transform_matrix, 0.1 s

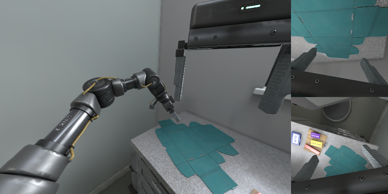R 316 -16 407, 0 0 -100, 0 100 0, 110. L 688 69 161, 24 -54 -81, 92 39 1, 110. Base. Head 22 20. Camera 136 36 461, 87 36 -34, 38 -92 0
right matrix: -1.000 0.001 -0.001 0.316 0.001 1.000 0.000 -0.016 0.001 0.000 -1.000 0.407; gripper: 0.110
left matrix: -0.308 0.921 0.238 0.688 0.745 0.389 -0.542 0.069 -0.592 0.010 -0.806 0.161; gripper: 0.110
base: 0.000 0.000 0.000
head: 0.392 0.347

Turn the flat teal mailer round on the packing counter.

left matrix: -0.469 0.842 0.267 0.692 0.721 0.539 -0.436 0.088 -0.511 -0.012 -0.859 0.158
